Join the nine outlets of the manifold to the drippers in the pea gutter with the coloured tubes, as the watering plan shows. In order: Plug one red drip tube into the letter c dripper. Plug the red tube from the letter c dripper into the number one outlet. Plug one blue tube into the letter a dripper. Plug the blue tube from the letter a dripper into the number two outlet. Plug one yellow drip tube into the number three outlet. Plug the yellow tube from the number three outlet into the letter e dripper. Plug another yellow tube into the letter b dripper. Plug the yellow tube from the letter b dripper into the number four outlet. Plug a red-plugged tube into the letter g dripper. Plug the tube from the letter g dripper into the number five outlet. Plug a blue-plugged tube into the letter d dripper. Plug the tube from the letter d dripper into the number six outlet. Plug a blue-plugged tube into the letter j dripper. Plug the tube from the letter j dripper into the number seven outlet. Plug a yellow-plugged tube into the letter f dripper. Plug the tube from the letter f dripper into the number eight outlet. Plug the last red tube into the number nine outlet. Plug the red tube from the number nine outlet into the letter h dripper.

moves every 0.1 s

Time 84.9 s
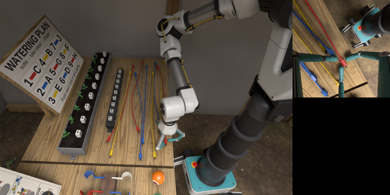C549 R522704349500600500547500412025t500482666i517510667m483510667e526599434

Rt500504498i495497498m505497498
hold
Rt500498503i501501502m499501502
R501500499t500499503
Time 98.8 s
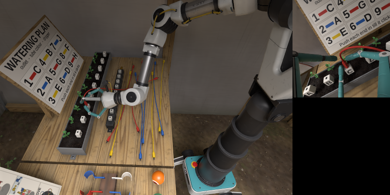C549 R418669385405530512532581548027t500480667i518510667m483509667e521589436

R511495498i499500500
R515491497
R517485497
R516477497
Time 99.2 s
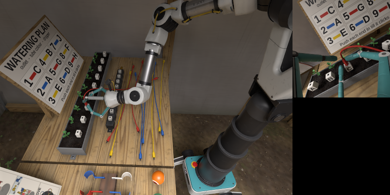C549 R422666384405531511532581548027t500480667i517510667m483509667e522588438

R513468498
R509458499t500498500i501501500m499501500e500477519
R508447498e499470522
R509438499500499500500
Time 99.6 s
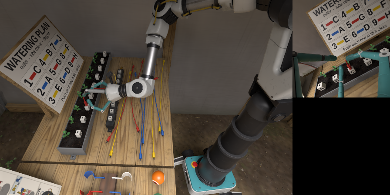C549 R425654384405531511532581548029t500479667i518511667m482510667e522582444

R515438503497497500500
R523444510493494499500
R534462521486490497500
R544480530481485495500
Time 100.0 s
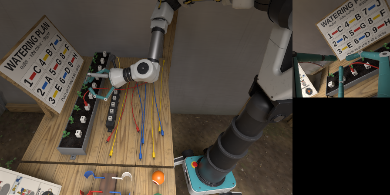C549 R432638387406533502531585543030t500478667i518511667m482510667e527572456

R553494538481482493500
R559503543485481491500
R561510545491480489500
R561516545496480487500
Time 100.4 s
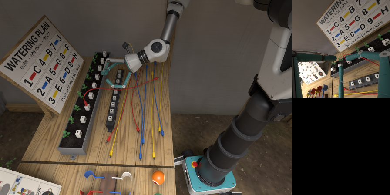C549 R449639399411540478531588535030t500478667i518511667m482510667e550564477

R559522545500480485500
R558527545504480483500
R556530547507482481500
R555532548510484480500
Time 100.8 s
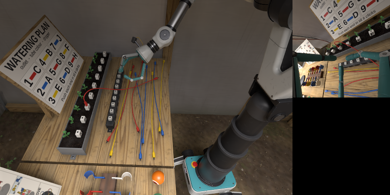C549 R467648411425555463537581545030t500478667i518511667m482510667e571556487

R553534549512487479500
R551535548512490479500
R550535547513492479500
R549535545514494478500
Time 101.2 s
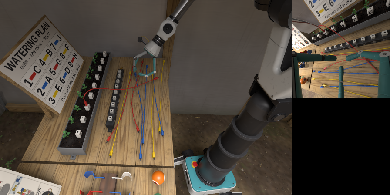C549 R485661428443574464548566558030t500478667i518511667m482510667e583551490

R548534546516495478500
R547535546517495477500
R547535547517495477500
R546535546518495477500
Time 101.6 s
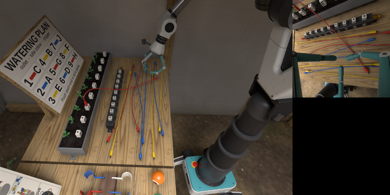C549 R501674443464590475557542571030t500478667i518511667m482510667e586548490

R543537543518495477500
R538538538518495478500
R531540531516495480500
R525540525514495483500
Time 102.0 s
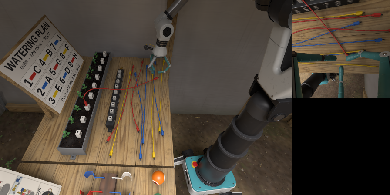C549 R514687456487599490559516579030t500478667i518511667m482510667e582551490

R519536518511495486500
R515531513509495489500
R510520508506497492500
R505510504504498496500
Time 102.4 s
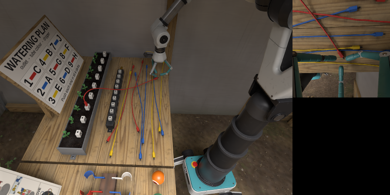C549 R519696461499600499557502582030t500478667i518511667m482510667e574556488

R503503501
hold
hold
hold
R500505496500496500500
